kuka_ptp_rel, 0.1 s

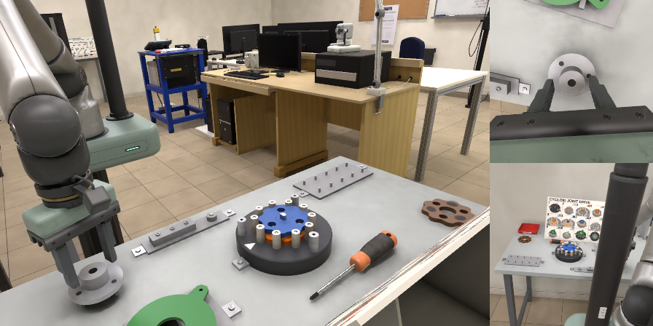R joints 27 45 24 96 -25 44 -12, 585 -94 57, 0 0 -100, 35 -94 0, 54. Torso joints 571. Base. Camera 1055 -118 389, -76 51 -40, 58 81 -6

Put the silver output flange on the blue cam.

PTP_REL {A1 -0.10, A2 0.36, A3 -0.15, A4 -0.12, A5 -0.12, A6 -0.24, A7 0.04}
